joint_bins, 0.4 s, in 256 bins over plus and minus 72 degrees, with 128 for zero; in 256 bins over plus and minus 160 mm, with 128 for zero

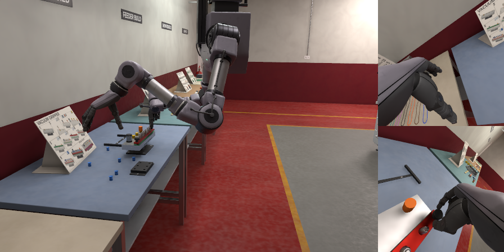R joints -9 21 95 -16 -86 91, 353 -503 124, 0 0 -100, 7 -100 0, 16, tips 15 24 125, 22 68 126, 5 43 74, -11 40 65, -27 38 59. L joints 10 30 120 26 -90 14, 498 376 336, 0 0 -100, -100 0 0, 96, tips 15 12 123, 26 -105 124, 5 -106 125, -16 -106 122, -40 -102 103. Torso joints 689. Base. Camera 293 1498 615, -9 -97 -24, -100 9 1

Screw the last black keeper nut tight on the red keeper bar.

104 152 139 157 182 76 42 128 128 128 128 128 128 128 128 128 128 128 129 128 128 128 128 128 128 128 128 128 255 128 128 128 128 128 128 128 128 128 128 128 128 128 128 128 128 128 128 128
